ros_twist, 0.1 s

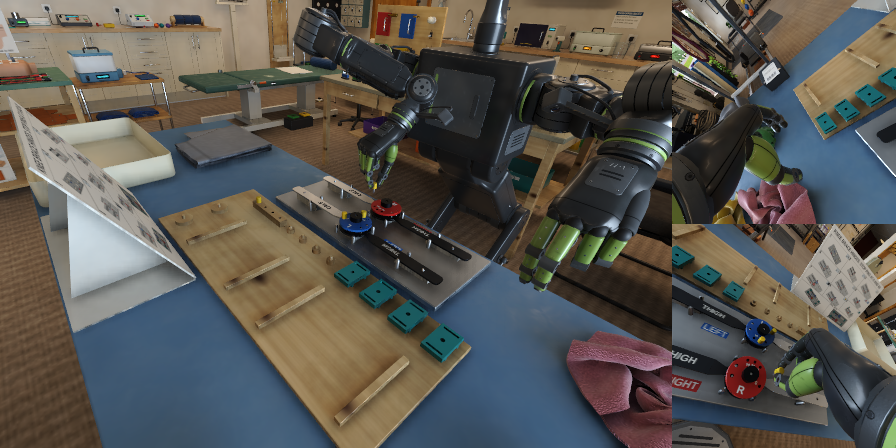R 361 -13 96, 5 -1 -100, 98 -17 6, 1, tips 15 35 124, 16 57 125, 7 45 63, -10 42 56, -22 42 51. L 481 393 180, -1 0 -100, -100 0 1, 71, tips 15 -4 125, 24 -89 125, 6 -90 126, -10 -40 66, -21 -39 60. Base. Camera 906 456 440, -57 -62 -55, -76 65 4

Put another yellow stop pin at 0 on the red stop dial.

right_twist: {linear: {x: -0.062, y: 0.048, z: -0.035}, angular: {x: 0.00, y: 0.00, z: 0.00}}
right_gripper: {position: 0.000}
right_thumb: {thumb_x: 0.000, thumb_y: 0.000, thumb_z: 0.000}
right_index: {index_x: 0.000, index_y: 0.000, index_z: 0.000}
right_middle: {middle_x: 0.000, middle_y: 0.000, middle_z: 0.000}
right_ring: {ring_x: 0.000, ring_y: 0.000, ring_z: 0.000}
right_little: {little_x: 0.000, little_y: 0.000, little_z: 0.000}
left_twist: {linear: {x: 0.000, y: 0.000, z: 0.000}, angular: {x: 0.00, y: 0.00, z: 0.00}}
left_gripper: {position: 0.071}
left_thumb: {thumb_x: 0.000, thumb_y: 0.000, thumb_z: 0.000}
left_index: {index_x: 0.000, index_y: 0.000, index_z: 0.000}
left_middle: {middle_x: 0.000, middle_y: 0.000, middle_z: 0.000}
left_ring: {ring_x: 0.000, ring_y: 0.000, ring_z: 0.000}
left_little: {little_x: 0.000, little_y: 0.000, little_z: 0.000}
cmd_vel: {linear: {x: 0.000, y: 0.000}, angular: {z: 0.00}}
